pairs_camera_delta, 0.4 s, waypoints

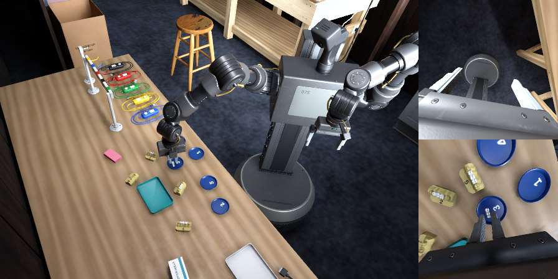R -158 88 1279, -3 60 80, 96 -19 18, 14. L 441 18 1139, -6 68 73, -99 -13 4, 110. Camera 1046, 6 -68 -73

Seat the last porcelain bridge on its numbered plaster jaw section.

R: position x=-2 y=+14 z=+19 rotation rx=-0.4 ry=+0.2 rz=-0.1 | L: position x=+0 y=+0 z=+0
